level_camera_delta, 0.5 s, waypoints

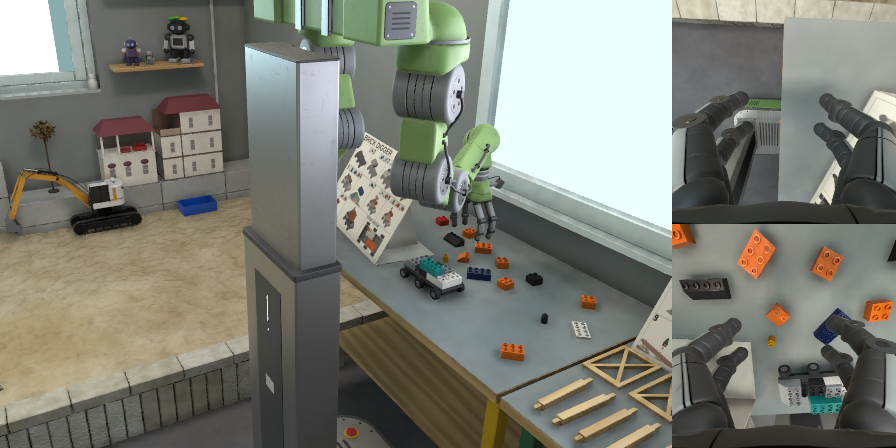R 390 693 1569, 0 100 0, 44 0 -90, 87, tips 18 -52 146, 18 51 146, -18 51 146, -18 -51 146. L -150 721 1843, 0 100 0, 86 0 51, 72, tips 18 44 147, 18 -44 146, -18 -43 147, -18 43 147. Base. Camera 798, 1 40 92, 100 -2 0

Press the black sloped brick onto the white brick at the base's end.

R499500499500499500499t500500500i500500500m500500500r500500500 L500499499500501500499t500500500i500500500m500500500r500500500 B557503501
